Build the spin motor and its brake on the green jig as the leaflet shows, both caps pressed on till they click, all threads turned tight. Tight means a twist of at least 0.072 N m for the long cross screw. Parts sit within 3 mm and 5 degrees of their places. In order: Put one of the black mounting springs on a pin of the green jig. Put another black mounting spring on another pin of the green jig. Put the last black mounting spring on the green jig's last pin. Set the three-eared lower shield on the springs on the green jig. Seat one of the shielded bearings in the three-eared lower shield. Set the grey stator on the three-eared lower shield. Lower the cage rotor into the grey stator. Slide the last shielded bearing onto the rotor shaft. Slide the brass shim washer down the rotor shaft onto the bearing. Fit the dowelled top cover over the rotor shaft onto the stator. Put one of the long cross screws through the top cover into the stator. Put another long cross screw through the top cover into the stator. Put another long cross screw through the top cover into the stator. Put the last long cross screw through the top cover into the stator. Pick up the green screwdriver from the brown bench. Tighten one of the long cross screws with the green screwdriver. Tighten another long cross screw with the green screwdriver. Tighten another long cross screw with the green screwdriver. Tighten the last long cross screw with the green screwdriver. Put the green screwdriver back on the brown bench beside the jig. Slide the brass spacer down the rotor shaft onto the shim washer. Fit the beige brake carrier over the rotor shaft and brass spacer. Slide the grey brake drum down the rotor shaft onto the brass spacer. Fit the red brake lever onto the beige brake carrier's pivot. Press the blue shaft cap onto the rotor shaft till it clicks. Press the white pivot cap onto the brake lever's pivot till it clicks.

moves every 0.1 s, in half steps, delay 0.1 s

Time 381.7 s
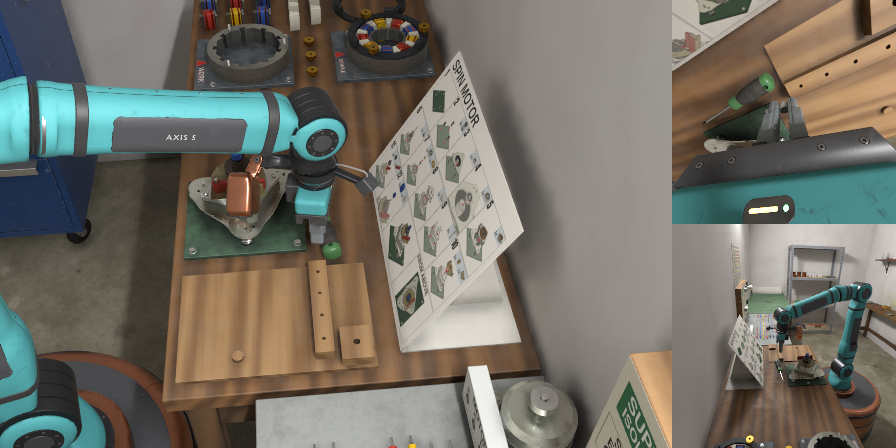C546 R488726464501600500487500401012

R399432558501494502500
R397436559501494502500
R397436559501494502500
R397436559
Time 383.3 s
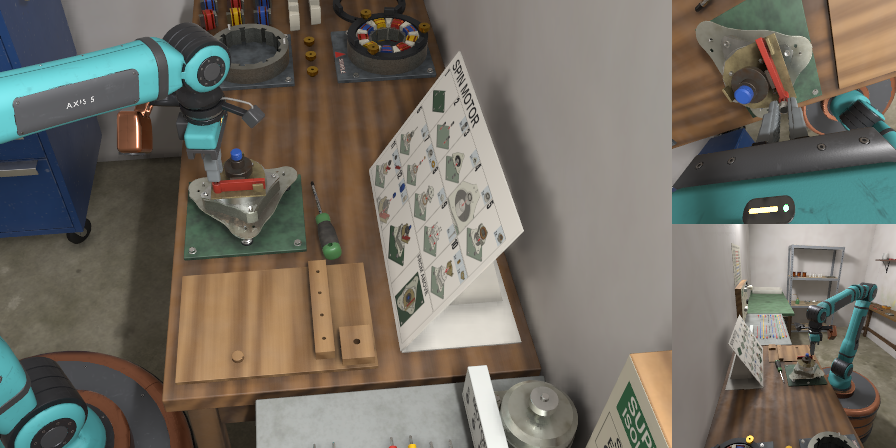C546 R446716488500600500494500400012

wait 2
R499502498
R499508498
R497512499
R497512499
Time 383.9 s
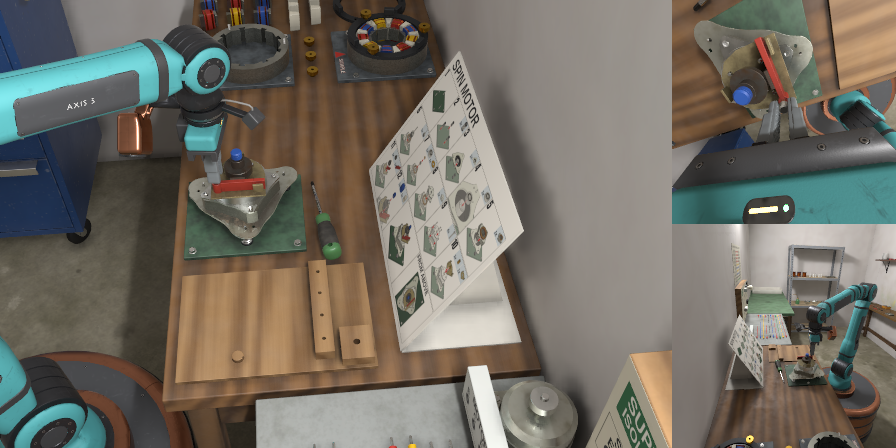C546 R446718488500600500494500400012

R498512501
R500510500
R500508500
hold
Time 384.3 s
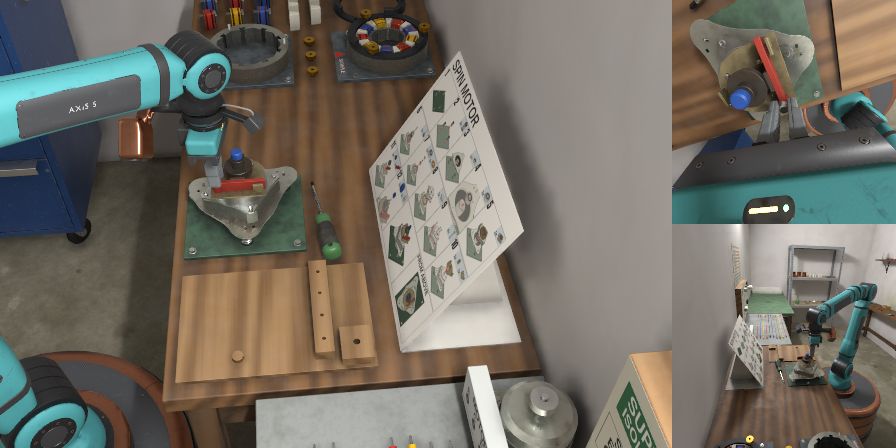C546 R446720488500600500494500400012

R497498499
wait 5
R499502498
R499506498
R499510498
R499514498
hold
hold
